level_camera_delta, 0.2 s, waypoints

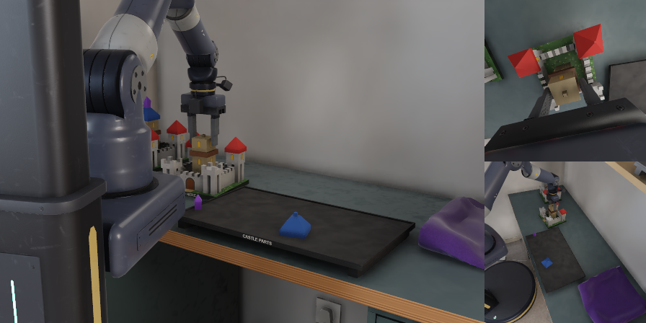R -99 335 1525, 1 100 1, 88 -1 -47, 55. Base. Camera 1202, 0 25 97, 100 -1 0

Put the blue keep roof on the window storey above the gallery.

R499495500500500500505 B500500500
